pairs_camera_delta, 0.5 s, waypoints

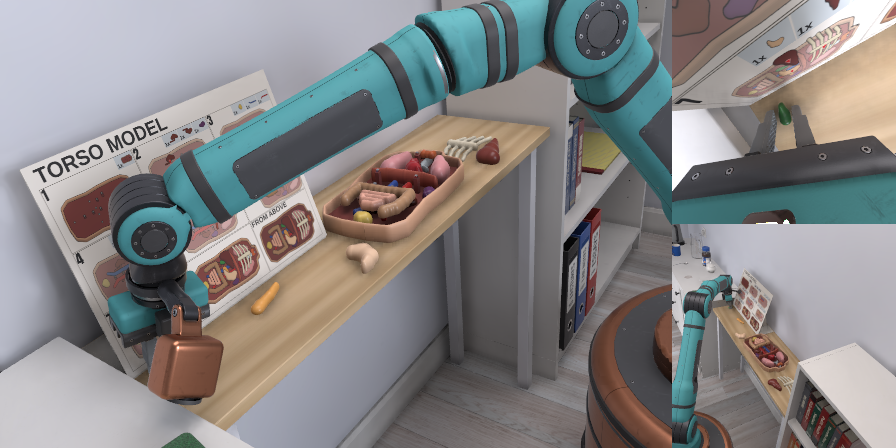R -222 184 837, -5 85 53, 81 -27 52, 23. Camera 1292, -13 -87 -47

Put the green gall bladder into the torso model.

position x=+0 y=+0 z=+0 grip=-6
